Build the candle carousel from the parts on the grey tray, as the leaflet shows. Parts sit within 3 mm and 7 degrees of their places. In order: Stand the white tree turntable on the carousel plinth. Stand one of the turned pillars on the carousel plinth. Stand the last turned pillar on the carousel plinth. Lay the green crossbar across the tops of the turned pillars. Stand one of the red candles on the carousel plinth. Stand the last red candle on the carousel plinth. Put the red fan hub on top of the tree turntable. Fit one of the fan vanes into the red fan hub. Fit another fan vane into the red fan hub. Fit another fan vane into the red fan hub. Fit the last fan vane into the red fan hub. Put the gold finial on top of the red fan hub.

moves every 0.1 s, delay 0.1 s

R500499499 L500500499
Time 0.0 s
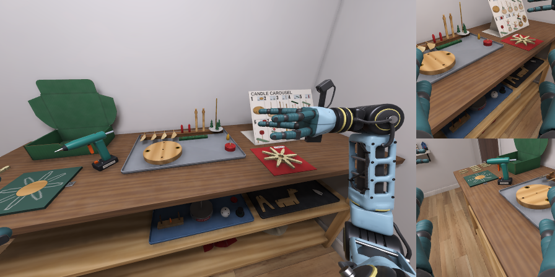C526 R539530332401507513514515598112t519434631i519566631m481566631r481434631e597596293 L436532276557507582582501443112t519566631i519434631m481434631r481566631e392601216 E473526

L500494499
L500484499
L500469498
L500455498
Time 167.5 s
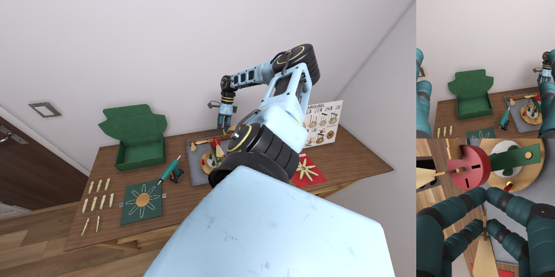C549 R519630376489590459497541591000t519494630i519507631m481507631r481491631e558540341 L419492233499507600600501501112t519566631i519434631m481434631r481566631e403560159 E437549

R490500483494485501500
R494499488496490500500
R497499493498495500500
hold
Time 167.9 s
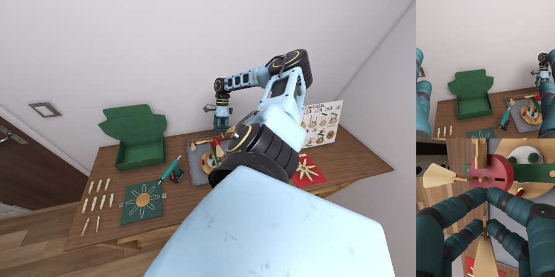C549 R516630371496588452482547587000t519494630i519507631m481507631r481491631e556543342 L419492233499507600600501501112t519566631i519434631m481434631r481566631e403560159 E437549

hold
hold
R494501497501500499500
R488503495502500497500
R485504493502500496500
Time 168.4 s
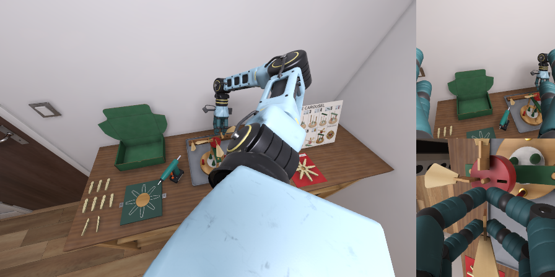C549 R515630371496587451482547586000t519494630i519507631m481507631r481491631e556544343 L419492233499507600600501501112t519566631i519434631m481434631r481566631e403560159 E437549

R485504493502500496500
R490503494
R494502496
R498502497501500500500
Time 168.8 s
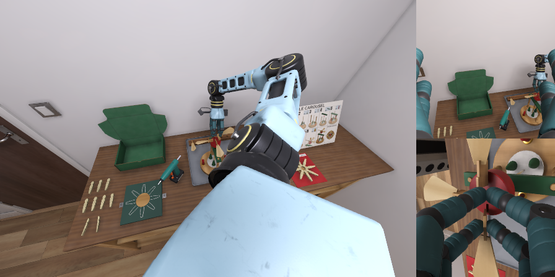C549 R511631369500588453483546587000t519494630i519507631m481507631r481491631e555546344 L419492233499507600600501501112t519566631i519434631m481434631r481566631e404560159 E437549

R500502498503500500500
R501500496509500502500
R501498494517500503500
R501497491522500505500
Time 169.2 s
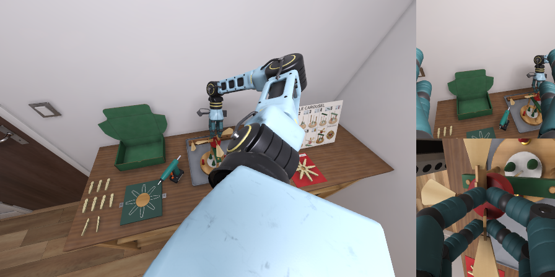C549 R510632369500590456483544588000t519494630i519507631m481507631r481491631e555545343 L419492233499507600600501501112t519566631i519434631m481434631r481566631e403560159 E437549

R501496490524500505500
R501497489525500506500
R501497489524500507500
R500498490519500509500
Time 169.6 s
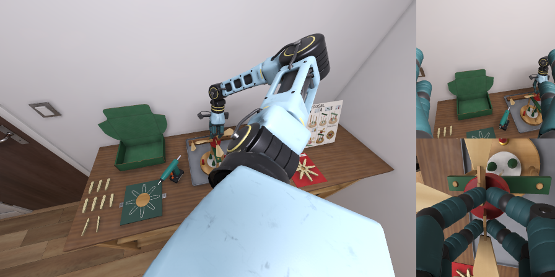C549 R510632367496598479482520596000t519494630i519507631m481507631r481491631e560533338 L419492233499507600600501501112t519566631i519434631m481434631r481566631e403560159 E437549

R501498492513500511500
R503498495506500513500
R505498498502500514500
R507499500498500515500
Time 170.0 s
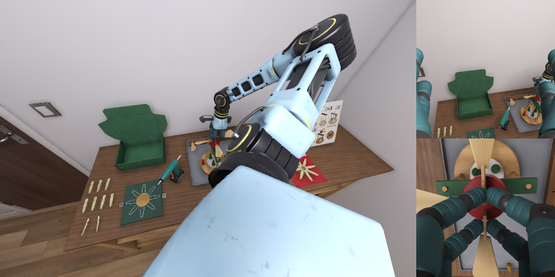C549 R510631365486599497481500598000t519494630i519507631m481507631r481491631e563526332 L419492233499507600600501501112t519566631i519434631m481434631r481566631e403560160 E437549

R507500501497500516500
R506502500
R505502500499500507500
R503502499
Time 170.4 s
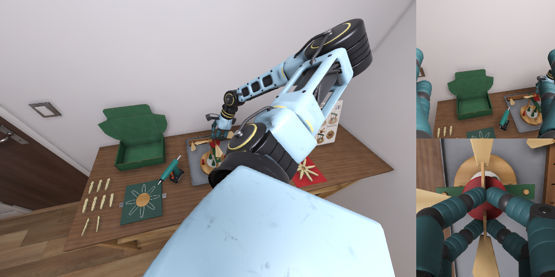C549 R512631365470595495481499598000t519494630i519507631m481507631r481491631e569527329 L419492233499507600600501501112t519566631i519434631m481434631r481566631e403560159 E437549

hold
hold
hold
hold
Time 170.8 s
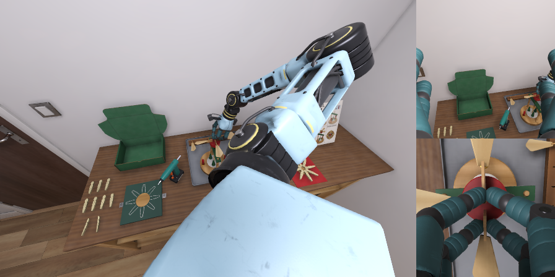C549 R512632365468594494481499598000t519494630i519507631m481507631r481491631e570528328 L419492233499507600600501501112t519566631i519434631m481434631r481566631e403560159 E437549

R502502499
R502504499
R501506499
R501505499
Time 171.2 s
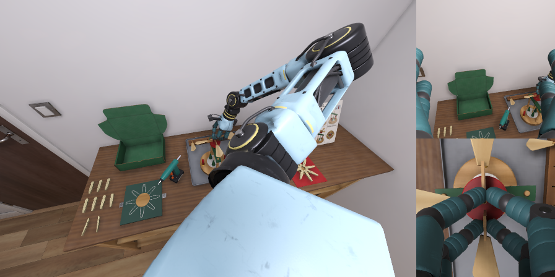C549 R512633365468595494481499598000t519494630i519507631m481507631r481491631e569529328 L419492233499507600600501501112t519566631i519434631m481434631r481566631e403560160 E437549

R501503499500503500500
R501501498500508500500
R501500497500514500500
R501500496500519500500
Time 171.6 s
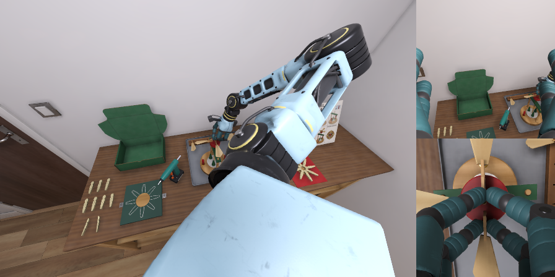C549 R513634365468595496485499599000t519494630i519507631m481507631r481491631e569529329 L419492233499507600600501501112t519566631i519434631m481434631r481566631e403560159 E437549

R501500496500522500500
R500500496500524500500
R500499496500524500500
R500499497500524500500
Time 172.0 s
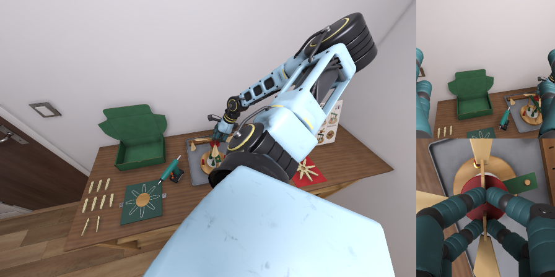C549 R513634365468595503509499600000t519494630i519507631m481507631r481491631e567525329 L419492233499507600600501501112t519566631i519434631m481434631r481566631e403560160 E437549

R500499497500524500500
R501500496500525500500
R500500496500525501500
R500499496500525501500
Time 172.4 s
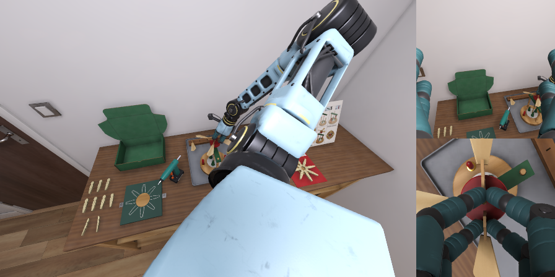C549 R512634364470595512535499594000t519494630i519507631m481507631r481491631e561519330 L419492233499507600600501501112t519566631i519434631m481434631r481566631e403560160 E437549

R499499496500524501500
R499499496500524500500
R498500495500524500500
R499501496500524500500
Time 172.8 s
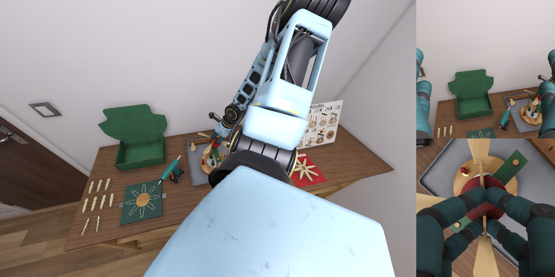C549 R512634364474594519558500581000t519494630i519507631m481507631r481491631e546511333 L419492233499507600600501501112t519566631i519434631m481434631r481566631e403560159 E437549

R499501496500524500500
R500500496500524500500
R500500497500524500500
R499500497500524500500
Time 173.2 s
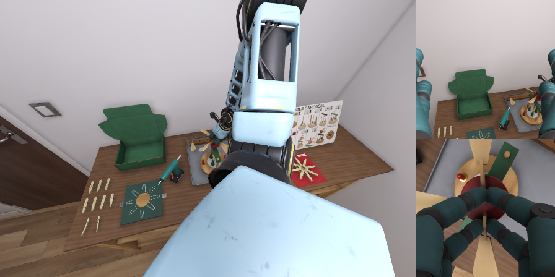C549 R512634363480595526578500563000t519494630i519507631m481507631r481491631e530507335 L419492233499507600600501501112t519566631i519434631m481434631r481566631e404560160 E437549

R498500498500524500500e470499498
R498500498500524500500e476499498
R498500498500524500500e482500498
R499500498500524500500e489500499
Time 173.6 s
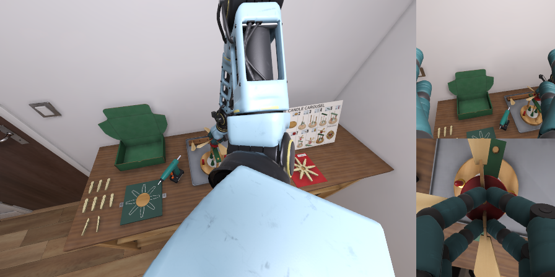C549 R511634363487595530591500541000t519494630i519507631m481507631r481491631e520507334 L419492233499507600600501501112t519566631i519434631m481434631r481566631e404560160 E437549

R499500498500521500500e493500499
R499500499500517500500
R500500499t500501499e498500500
hold
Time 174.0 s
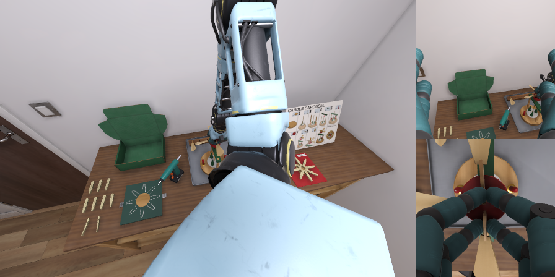C549 R511634363494595532598500520000t519494630i519507631m481507631r481491631e517506334 L419492233499507600600501501112t519566631i519434631m481434631r481566631e404560160 E437549

R501500499500502500500
hold
hold
hold
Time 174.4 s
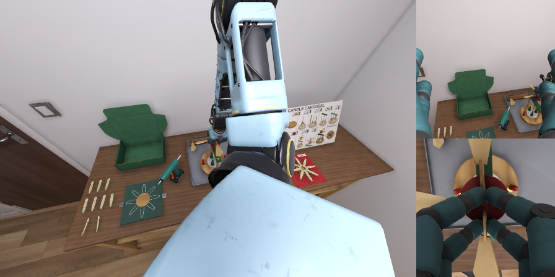C549 R511634362495595532599500517000t519494630i519507631m481507631r481491631e517507334 L419492233499507600600501501112t519566631i519434631m481434631r481566631e404560160 E437549

hold
Rt500499500i500500499m500499499r500502499
Rt500493501i500506500m500505500r500496500
Rt500490501i500510500m500509500r500493500
Rt500491501i500509501m500509500r500492500
Rm500506500r500495500
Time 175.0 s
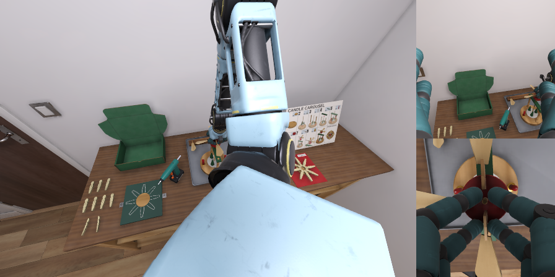C549 R511634362495595532599500517008t519488631i519512630m481511631r481488631e517507334 L419492233499507600600501501112t519566631i519434631m481434631r481566631e404560159 E437549

Rt500499500i500502500
hold
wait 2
R501497500
R501488500e513491493
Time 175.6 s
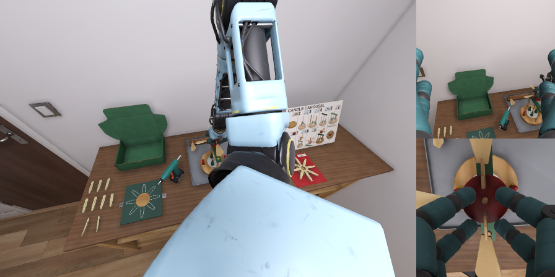C549 R511634362495595532599500517017t519483631i519517631m481517631r481484631e517507334 L419492233499507600600501501112t519566631i519434631m481434631r481566631e404560159 E437549

R500478501501501500500e527484487
R496469507502504500500e538481482
R492464514503508500500e540483480
R486465524504513500500e527488485
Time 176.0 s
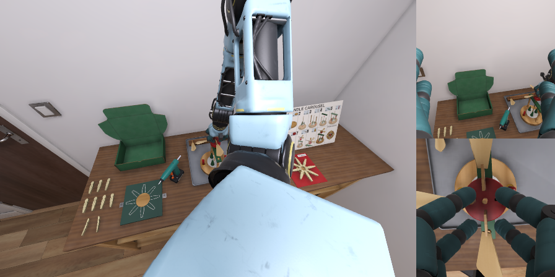C549 R511629363496594533599499515017t519484631i519517631m481517631r481484631e524503330 L419492233499507600600501501112t519566631i519434631m481434631r481566631e404560159 E437549

R480469532505518500500e516496494
R475473538506522500500e512505505
R473476542507523500500e515514513
R476479537506521501500e517519517
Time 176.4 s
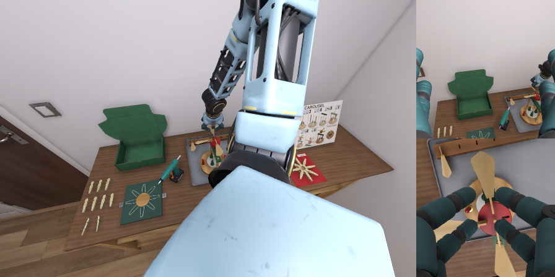C549 R505619373502592539600499499017t519484631i519517631m481517631r481484631e530500328 L419492233499507600600501501112t519566631i519434631m481434631r481566631e403560160 E437549

R482483531505518501500e516520517
R489488520504512501500e511515513
Re505510508
hold
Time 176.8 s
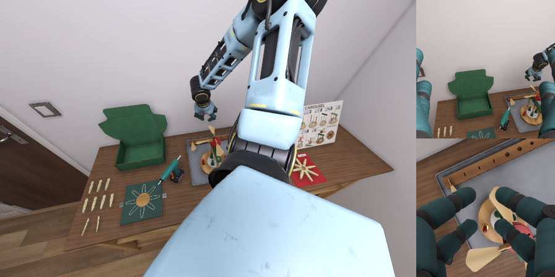C549 R499613384510590543598500478017t519484631i519517631m481517631r481484631e536506332 L419492233499507600600501501112t519566631i519434631m481434631r481566631e404560159 E437549

R499498500501501500500
hold
hold
hold
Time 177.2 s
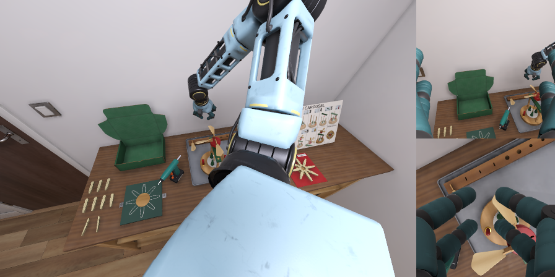C549 R498612385511589544597500476017t519484631i519517631m481517631r481484631e536507333 L419492233499507600600501501112t519566631i519434631m481434631r481566631e404560159 E437549

R501499500501500501500
R499497505502500503500
R495494513505500507500e509503501
R490489522508499513500e516506501
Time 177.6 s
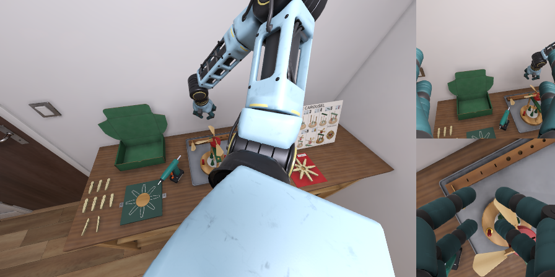C549 R497612386509589545597502476017t519484631i519517631m481517631r481484631e536507333 L419492233499507600600501501112t519566631i519434631m481434631r481566631e404560159 E437549

R486485531511498518500e523509501
R482480537513497524500e528512501
R479475540514495528500
R475472540514493532500
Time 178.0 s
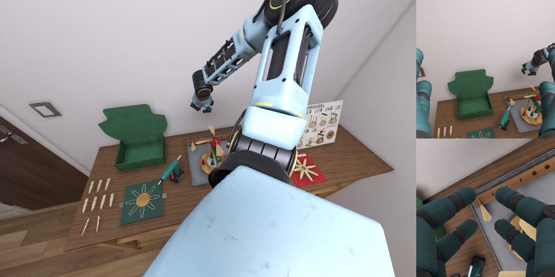C549 R492607396492583555595523479017t519484631i519517631m481517631r481483631e542509333 L419492233499507600600501501112t519566631i519434631m481434631r481566631e404560159 E437549

R472471535513489534500e538528502
R469472527511485535500e538535503
R467477515507481534500e536540504
R464485501503476531500e533546506
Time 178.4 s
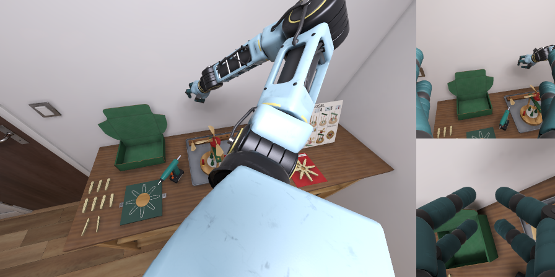C549 R482598408457566562582558495017t519484631i519517631m481517631r481483631e553516334 L419492233499507600600501501112t519566631i519434631m481434631r481566631e403560159 E437549

R462495486499471526500e527550508
R461508471495467520500e518553511
R462521459491465511500e509554513
R466533451489464501500e501552514
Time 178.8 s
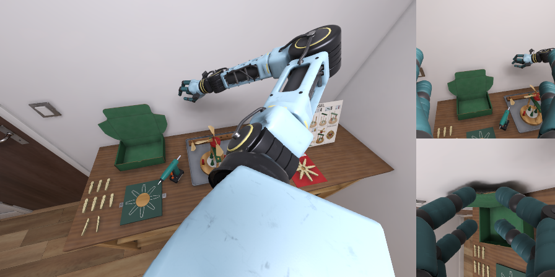C549 R470596404425550543561578515017t519484631i519517631m481517631r481483631e562530336 L419492233499507600600501501112t519566631i519434631m481434631r481566631e403560159 E437549

R472543448488465491500e493547515
R481551451490467481500e484540517
R491554460493471473500e478534518
R501552473497477466500e473528517 Le501500501
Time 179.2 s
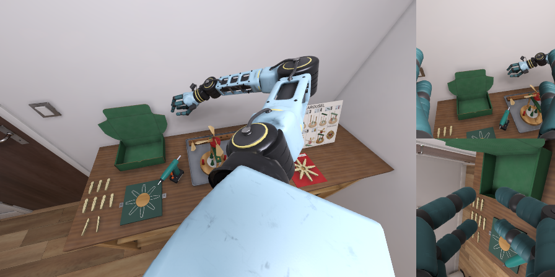C549 R461610388420559506559576528017t519484631i519517631m481517631r481483631e561546340 L419492233499507600600501501112t519566631i519434631m481434631r481566631e403560159 E437549

R510546489502483462500e470521516
R516536504507490461500
R520526518511495462500
R521514527515500465500
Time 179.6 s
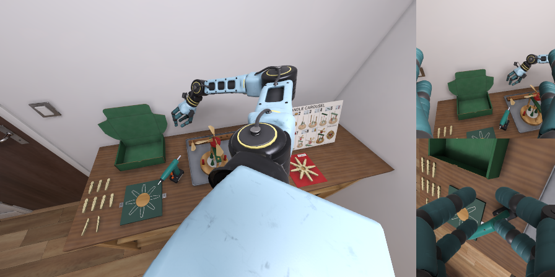C549 R464625384449586494577549541017t519484631i519517631m481517631r481483631e553553345 L419492233499507600600501501112t519566631i519434631m481434631r481566631e404560159 E437549

R520503532517504469500e475504510
R518496533517506474500e477497508 Le499500500
R515491530516506479500e481496507
R512489524513505485500e485496506
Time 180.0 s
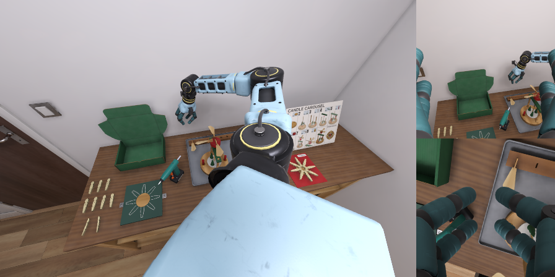C549 R470628394479597510589515544017t519484631i519517631m481517631r481483631e545555348 L419493233499507600600501501112t519566631i519434631m481434631r481566631e404561159 E437549

R509491516509503490500e491497504
R505494507505502495500
hold
hold
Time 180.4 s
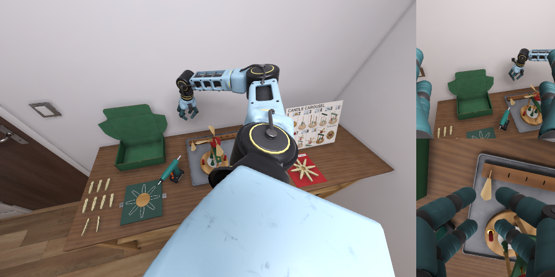C549 R473625399490598520591501541017t519484631i519517631m481517631r481483631e542554349 L419492233499507600600501501112t519566631i519434631m481434631r481566631e404560159 E437549

hold
R500501499501500500500
R500509500501501500500
R500520502502502500500
R500535505503504501500
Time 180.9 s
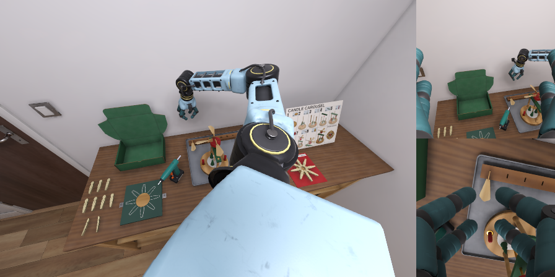C549 R473626399491597521591500540017t519484631i519517631m481517631r481483631e542554349 L419492233499507600600501501112t519566631i519434631m481434631r481566631e404560159 E437549

R500548508505506502500
R501558510506507502500
R500563510506508502500
R500566510506508502500e467517502
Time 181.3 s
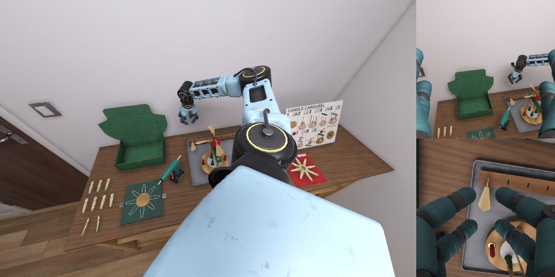C549 R473639402491597525594499535017t519484631i519517631m481517631r481483631e537556350 L419492233499507600600501501112t519566631i519434631m481434631r481566631e404560159 E437549

R500566510507508502500
R500565510507507502500
R500562510507507502500
R500553508506506502500
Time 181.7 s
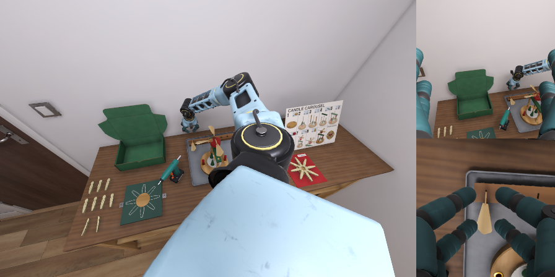C549 R473660406492595531596499527017t519484631i519517631m481517631r481483631e526563350 L419492233499507600600501501112t519566631i519434631m481434631r481566631e404560159 E437549

R500542505505505502500
R501526503
R501513501
hold
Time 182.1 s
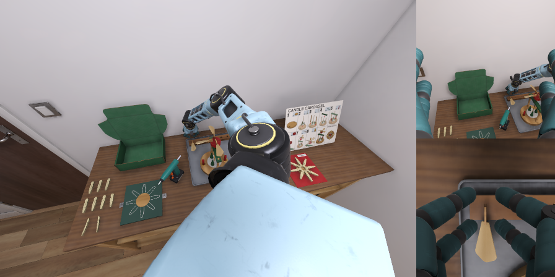C549 R473675408493593536598499522017t519484631i519517631m481517631r481483631e517572348 L419492233499507600600501501112t519566631i519434631m481434631r481566631e404560159 E437549

hold
hold
hold
R500505499
R500512498
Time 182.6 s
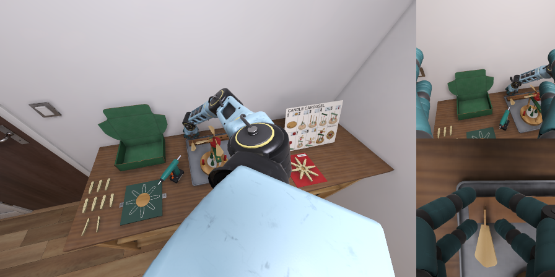C549 R473676409492593537598499521017t519484631i519517631m481517631r481483631e516573348 L419492233499507600600501501112t519566631i519434631m481434631r481566631e404560159 E437549

R500520498
R500526498499500501500
R500525499
R501521498
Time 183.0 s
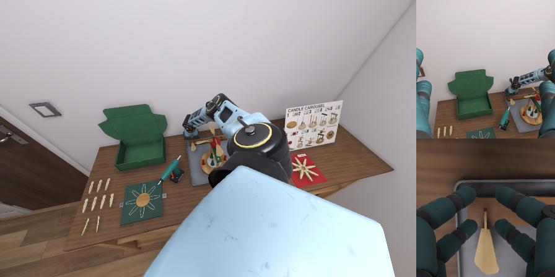C549 R472681409492593537598500521017t519484631i519517631m481517631r481483631e513578345 L419492233499507600600501501112t519566631i519434631m481434631r481566631e404560159 E437549

R501513498
R501507498
hold
hold
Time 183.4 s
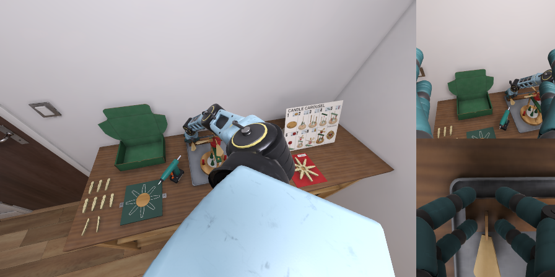C549 R472687408492593536598500521017t519484631i519517631m481517631r481483631e510584341 L419492233499507600600501501112t519566631i519434631m481434631r481566631e404560159 E437549

hold
hold
Rt500505500i500496500m500496500r500504500
hold
Rt500505500i500496500m500496500r500504500
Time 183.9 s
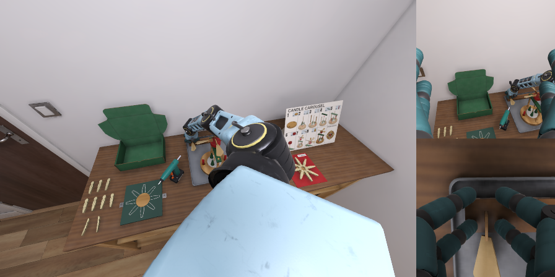C549 R472687408492593536598500521015t519485631i519516631m481516631r481484631e509585341 L419492233499507600600501501112t519566631i519434631m481434631r481566631e404560159 E437549

Rt500505500i500496500m500495500r500504500
Rt500505500i500496500r500504500
Rt500505500i500496500m500495500r500504500
Rt500504500i500496500m500495500r500504500
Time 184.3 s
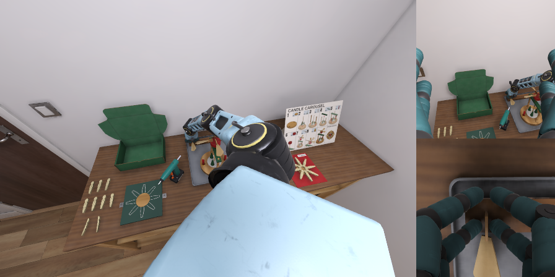C549 R472687408492593536598500521003t519492631i519511631m481511631r481489631e509585341 L419492233499507600600501501112t519566631i519434631m481434631r481566631e404560159 E437549

Rt500503500i500496500m500495500r500504500
Ri500496500m500501500r500500501
Rt500502499i500499499m500498499r500502499
Rt500504498i500495498m500494497r500506497
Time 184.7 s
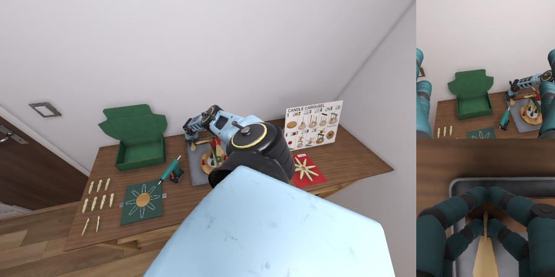C549 R472687409492593536598500521000t519495632i519508631m481508632r481491632e509585341 L419492233499507600600501501112t519566631i519434631m481434631r481566631e404560159 E437549

hold
Ri500495498m500494498
Rr500505498
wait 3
R501487499
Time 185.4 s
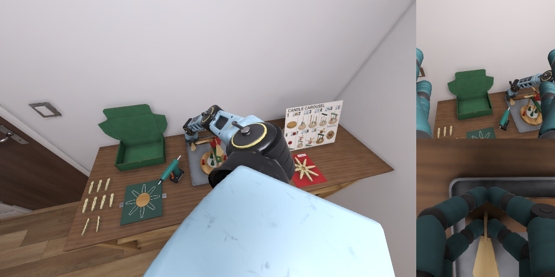C549 R472687409492593536598500521000t519495631i519508631m481508631r481492631e509585341 L419492233499507600600501501112t519566631i519434631m481434631r481566631e404560159 E437549

R500474499
R501455499
R502441498
R502431498i500496498
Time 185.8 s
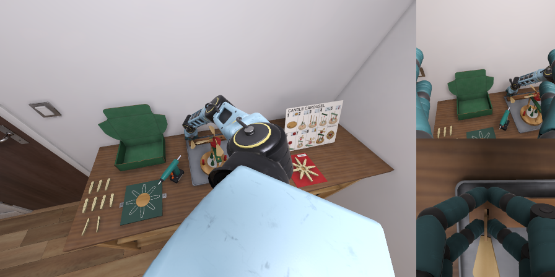C549 R472679409492593537598500521000t519495631i519508631m481508631r481492631e513578345 L419492233499507600600501501112t519566631i519434631m481434631r481566631e404560159 E437549

R502426497
R502424497
R504423498499498500500
R512425500498494500500
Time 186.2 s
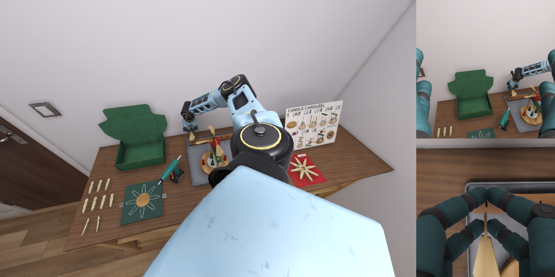C549 R472657408492593537598501521000t519496631i519508631m481508631r481492631e526563350 L419492233499507600600501501112t519566631i519434631m481434631r481566631e404560159 E437549

R521429503496490500500t500502499
R533441504494484500500
R541454506492480500500i500496498
R546469506491477501500
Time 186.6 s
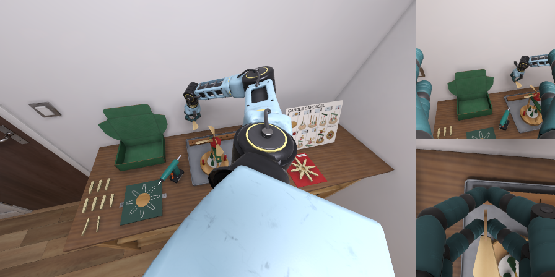C549 R479636409488594532595502532000t519495631i519508631m481508631r481492631e541556349 L419492233499507600600501501112t519566631i519434631m481434631r481566631e404560159 E437549

R547480507490476501500
R547489507491476501500
R546494505491476501500
R542497501491476501500
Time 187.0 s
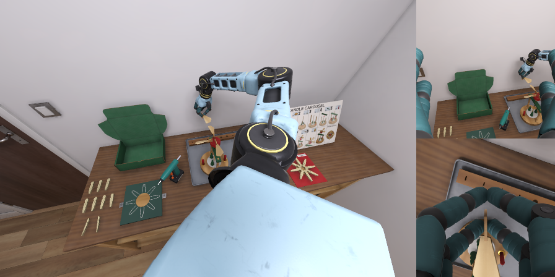C549 R493630411481596518584507554000t519495631i519508630m481508631r481492631e551554346 L419492233499507600600501501112t519566631i519434631m481434631r481566631e403560159 E437549

R538498497491476501500i500497499
R534498491491476501500
R530498487491476501500
R525499482491476501500
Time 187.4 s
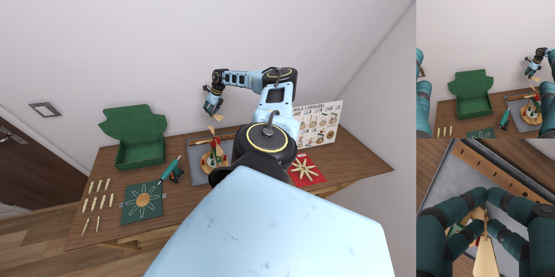C549 R505630410477597503567514573000t519495631i519508631m481508631r481492631e553554344 L419492233499507600600501501112t519566631i519434631m481434631r481566631e403560159 E437549

R522499478491476501500
R518499475491476501500
R516499472491476501500
R513499469491476501500e504503497
